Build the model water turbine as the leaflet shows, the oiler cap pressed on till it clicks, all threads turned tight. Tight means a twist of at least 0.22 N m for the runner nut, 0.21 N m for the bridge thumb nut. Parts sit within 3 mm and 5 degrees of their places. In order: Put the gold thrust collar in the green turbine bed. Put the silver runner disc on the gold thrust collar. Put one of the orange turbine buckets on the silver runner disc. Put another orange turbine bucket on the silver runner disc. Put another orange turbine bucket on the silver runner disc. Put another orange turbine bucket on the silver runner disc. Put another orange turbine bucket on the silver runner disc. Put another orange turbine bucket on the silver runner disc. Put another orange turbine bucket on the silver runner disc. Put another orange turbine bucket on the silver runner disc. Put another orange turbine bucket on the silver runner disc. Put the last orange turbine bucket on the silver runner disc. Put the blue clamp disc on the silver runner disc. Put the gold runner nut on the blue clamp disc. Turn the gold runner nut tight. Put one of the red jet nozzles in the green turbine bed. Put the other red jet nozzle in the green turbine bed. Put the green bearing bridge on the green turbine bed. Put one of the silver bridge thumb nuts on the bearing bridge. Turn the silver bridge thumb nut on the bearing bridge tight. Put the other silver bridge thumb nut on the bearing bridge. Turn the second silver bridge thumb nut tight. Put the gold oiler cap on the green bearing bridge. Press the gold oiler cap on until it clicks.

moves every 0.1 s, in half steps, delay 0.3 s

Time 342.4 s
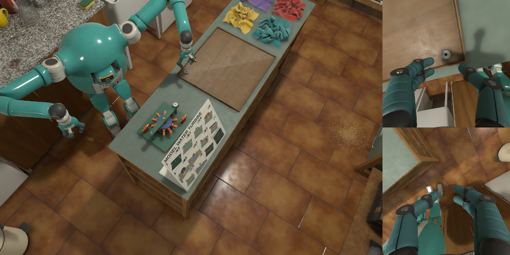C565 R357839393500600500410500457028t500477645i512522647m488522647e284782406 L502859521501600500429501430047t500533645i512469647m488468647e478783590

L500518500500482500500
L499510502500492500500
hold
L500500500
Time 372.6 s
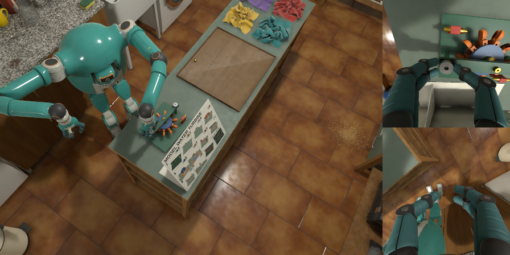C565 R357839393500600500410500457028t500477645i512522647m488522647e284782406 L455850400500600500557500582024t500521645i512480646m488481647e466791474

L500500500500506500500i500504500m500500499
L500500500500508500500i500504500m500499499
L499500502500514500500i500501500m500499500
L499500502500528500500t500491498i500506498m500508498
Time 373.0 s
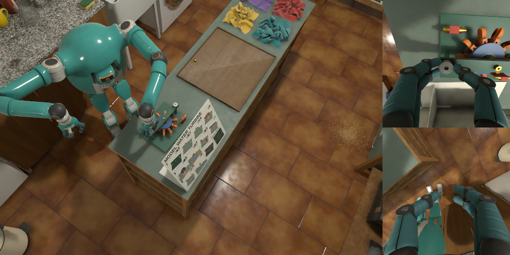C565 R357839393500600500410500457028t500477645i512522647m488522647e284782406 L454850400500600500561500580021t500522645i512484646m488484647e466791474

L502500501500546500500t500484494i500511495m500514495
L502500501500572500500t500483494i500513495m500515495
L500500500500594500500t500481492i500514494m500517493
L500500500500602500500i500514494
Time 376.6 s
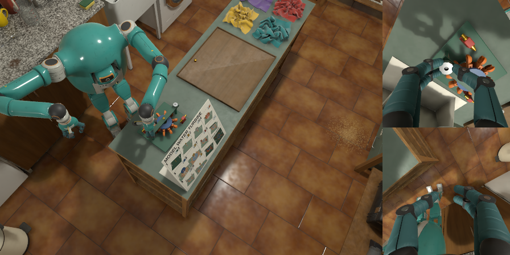C565 R357839393500600500410500457028t500477645i512522647m488522647e284782406 L454851400500600499492501600016t500519644i512487646m488485646e467799474

L502500501500484500500t500502500i500497500m500498500
L502500501500470500500t500503500i500496500m500497500
L500500500502452501500m500497500
L500500500500428500500t500501500i500498500
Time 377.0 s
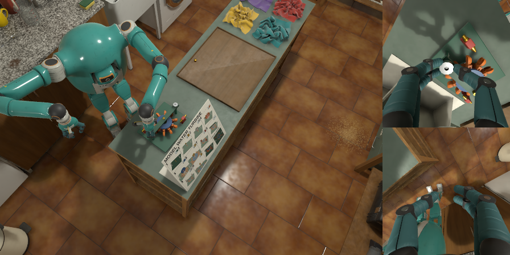C565 R357839393500600500410500457028t500477645i512522647m488522647e284782406 L454851400500600499484501599021t500522645i512485646m488483647e467799474

L499500502500408500500t500498500
L500500500500400500500e499490502
L500500500500396500500t500499500i500496500m500497500
L500498500500396500500t500501501i500495500
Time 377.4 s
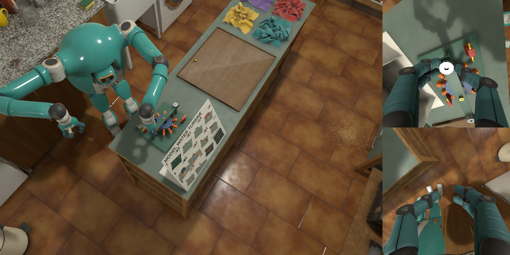C565 R357839393500600500410500457028t500477645i512522647m488522647e284782406 L454851401500600500430500571025t500523645i512482646m488480647e467798474

L500500500500396500500
L500500500500396500500t500502500
L500500500500396500500t500501500
L500500500500396500500
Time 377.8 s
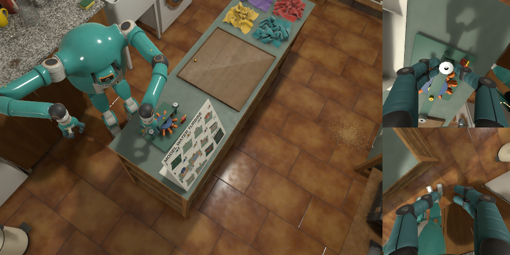C565 R357839393500600500410500457028t500477645i512522647m488522647e284782406 L455851400500600500401500510028t500523645i512478646m488477647e467797474

L500500500500396500500
L500500500500398500500
L500500500500396500500
L500500500500396500500
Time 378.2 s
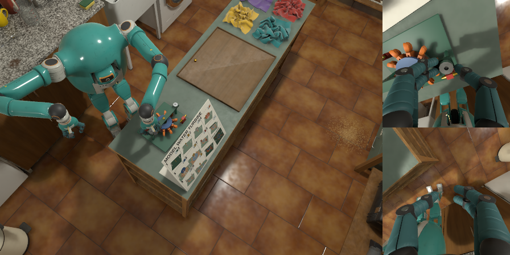C565 R357839393500600500410500457028t500477645i512522647m488522647e284782406 L455851400500600500422500437030t500524645i512477646m488477647e467796474

L500500500498396499500
L500498500498396499500
L500498500500396500500
L500500500500396500500
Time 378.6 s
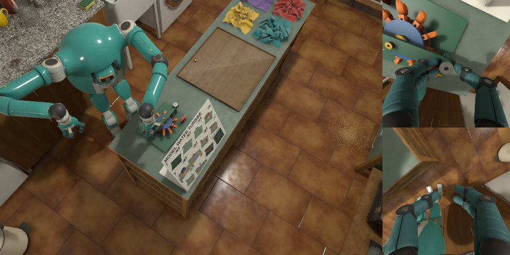C565 R357839393500600500410500457028t500477645i512522647m488522647e284782406 L455851400500600499490499401030t500524645i512477646m488477647e467795474

L500502500500396500500
L500500500499396502500
L500500500499394502500
L500500500500396500500
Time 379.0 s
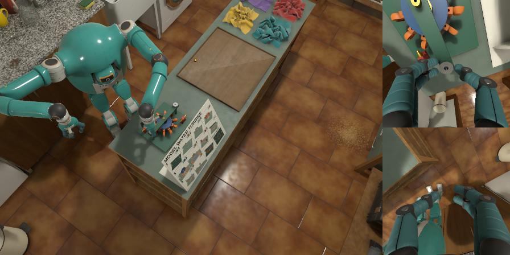C565 R357839393500600500410500457028t500477645i512522647m488522647e284782406 L455851400501600499563499422030t500524645i512477646m488477647e467794474

L500500500502396501500
L500500500500396500500
L500500500500396500500
L500500500500396500500
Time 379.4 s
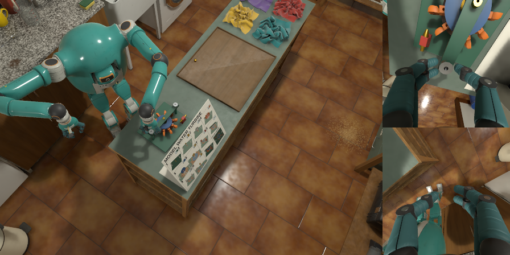C565 R357839393500600500410500457028t500477645i512522647m488522647e284782406 L455851400500600500600500491030t500524645i512477646m488477647e467793474

L500500500500400500500e496484503
L500500500500418500500
L500498500500442500500
L500500500500468500500
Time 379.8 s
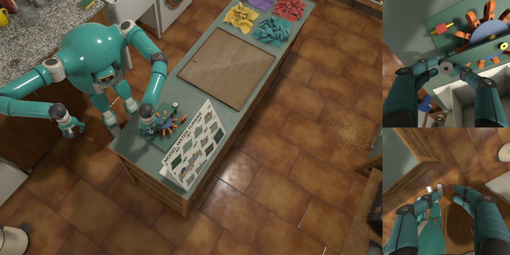C565 R357839393500600500410500456028t500477645i512522647m488522647e284782406 L455851400500600500572500569030t500524645i512477646m488477647e466791474

hold
hold
hold
Lt500495500i500504500m500505500
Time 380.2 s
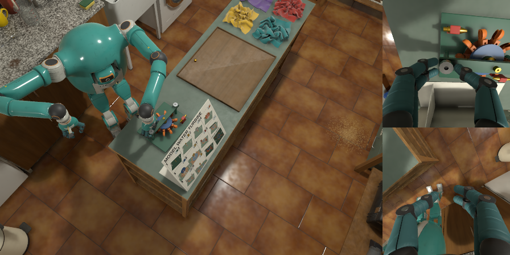C565 R357839393500600500410500457028t500477645i512522647m488522647e284782406 L455851400500600500557500582030t500524645i512477646m488477647e466790474

L500500500500502500500
L500500500500504500500t500495500i500504500m500505500
L500500500500506500500t500501500i500504500m500505500
L500500500500506500500t500501500i500504500m500505500
L500500500500506500500i500504501m500501500
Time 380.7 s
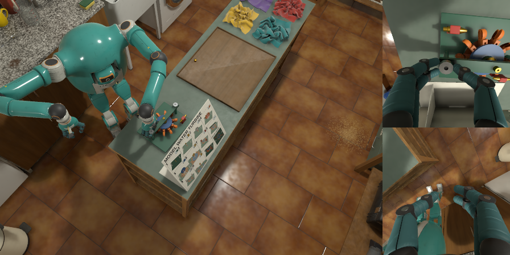C565 R357839393500600500410500457028t500477645i512522647m488522647e284782406 L455851400500600500558500581022t500521646i512480646m488481647e466790474

L500500500500508500500i500504500
L500500500500514500500i500505500
L500500500500530500500t500494498i500504498m500506498
L500500500500550500500t500483494i500512495m500515495
